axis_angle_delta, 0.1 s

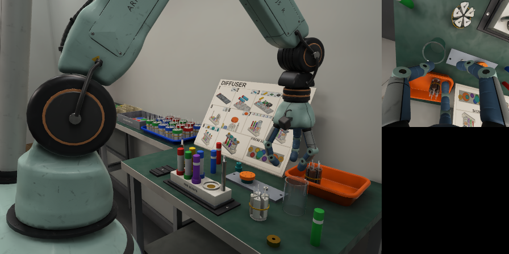R 425 -127 112, 1 0 -100, 23 97 0, 50, tips 0 -33 146, 29 17 146, -29 16 146. Base. Camera -169 -441 360, 63 73 -25, 76 -65 0

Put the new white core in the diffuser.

position: -5.9 0.1 0.3; rotation: 0.46 0.54 0.71 0.7; gripper: 5.1; thumb: 0.0 0.0 0.0; index: 0.0 0.0 0.0; middle: 0.0 0.0 0.0
